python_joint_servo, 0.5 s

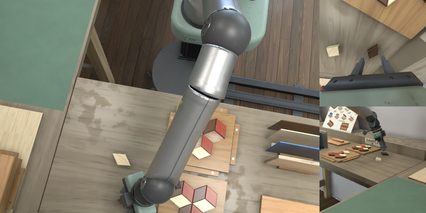R joints -10 51 -24 76 -3 42 58, 713 -122 48, 21 -35 -91, 86 51 0, 50. Torso joints 508. Camera 700 -30 990, -28 -6 -96, -19 98 0
arm.servo_j([-0.175, 0.883, -0.412, 1.323, -0.053, 0.736, 1.009])
arm.gripper.move(0.050)
torso.move(0.508)

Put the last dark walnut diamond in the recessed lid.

arm.servo_j([-0.165, 0.899, -0.409, 1.307, -0.051, 0.727, 1.004])
